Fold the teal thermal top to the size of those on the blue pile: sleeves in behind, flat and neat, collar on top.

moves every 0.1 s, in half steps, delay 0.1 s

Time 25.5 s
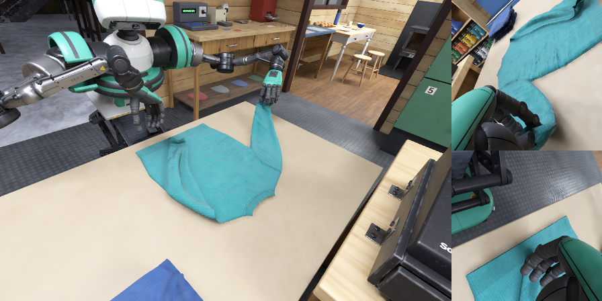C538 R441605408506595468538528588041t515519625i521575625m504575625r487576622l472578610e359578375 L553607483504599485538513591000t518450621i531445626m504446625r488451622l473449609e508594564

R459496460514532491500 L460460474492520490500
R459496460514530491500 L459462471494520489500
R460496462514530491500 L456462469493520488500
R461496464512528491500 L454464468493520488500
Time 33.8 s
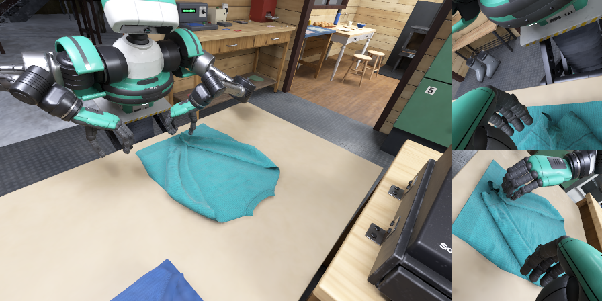C538 R430603373512599488586496552041t515519625i521575625m504575625r487576622l472578610e327565389 L471615424500600500598500479041t515481625i521425625m504425625r488425622l472422609e526597485

hold
hold
hold
R511502496500498500500t500502500r500498500l500498500 L494496496500494500500t500494500i500503500m500504500r500504500l500504500
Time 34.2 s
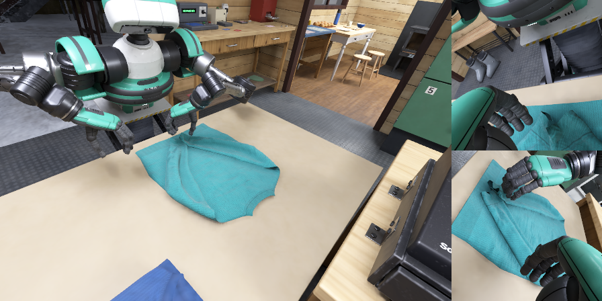C538 R431603373512599488586496552041t515519625i521575625m504575625r487576622l472578610e327565389 L471615424500600500598500479041t515481625i521425625m504425625r488425622l472422609e526597485

R524506491501498502500i500498500m500498500 L488492490500488500500t500493500i500504500m500505500r500505500l500505500
R534508487501496504500 L484490485500484500500i500504500m500505500r500505500l500505500
R537508486 L481490484500482500500i500504500m500504500r500503500l500504500
R543508484503496501500 L478492481500480500500t500496499i500501500m500501500r500502500
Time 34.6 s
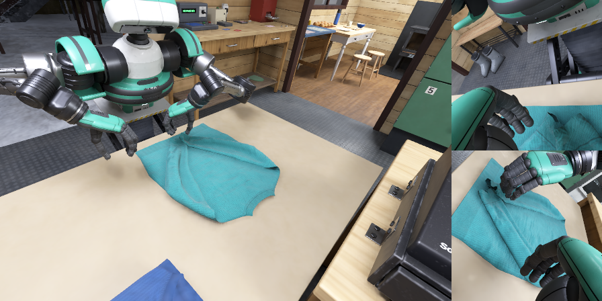C538 R435604371511599489585496553038t516520625i521574625m504573625r487574622l472576610e331567384 L469614422500600500599500486032t515475625i521428625m504429625r488429622l472427609e525597484

R546508485503494501500 L475492479500478500500t501490497i500504499m500502499
R549510483503494503500 L473494478498476501500t500499500i501500500m500501500
R551510481501496504500 L473496478498474501500t500503500i500501500
R554512479501494504500 L472498476500472500500m500500501
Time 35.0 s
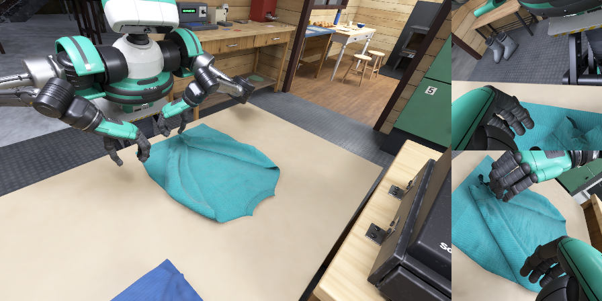C538 R444606368510599492583497556037t516520625i521573625m504573625r487574622l472576610e341572375 L464613418500600500600500501022t516469623i521432625m504432625r488431622l472429609e524597482

R556512479501494504500 L472498476500472500500
R559512480501494504500 L469500475500472500500
R559512480501494504500 L469500475498472501500
R559512480501494502500 L469502475498470501500
